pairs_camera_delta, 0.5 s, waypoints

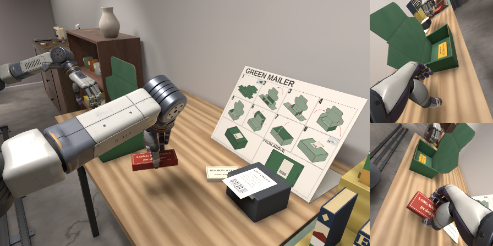R -82 87 670, 1 90 43, -27 -41 87, 48, tips 15 13 124, 21 76 125, 4 76 125, -13 75 122, -28 90 109. L -416 -81 1084, 6 91 41, -86 -15 48, 70, tips 15 -4 125, 21 -89 126, 4 -90 125, -13 -90 122, -27 -89 109. Base. Camera 1293, 0 -90 -44

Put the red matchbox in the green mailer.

R: position x=-94 y=-59 z=+79 rotation rx=+0.9 ry=+30.1 rz=+14.8 grip=-15 thumb thumb_x=+0 thumb_y=+13 thumb_z=-1 index index_x=+0 index_y=-7 index_z=-1 middle middle_x=+0 middle_y=-4 middle_z=-1 ring ring_x=+0 ring_y=-2 ring_z=+0 little little_x=+0 little_y=+0 little_z=+0 | L: position x=+0 y=+0 z=+0 grip=-1 thumb thumb_x=+0 thumb_y=+0 thumb_z=+0 index index_x=+0 index_y=+0 index_z=+0 middle middle_x=+0 middle_y=+0 middle_z=+0 ring ring_x=+0 ring_y=+0 ring_z=+0 little little_x=-1 little_y=-3 little_z=-1 | base forward=+0 left=+0 turn_left=+0.0
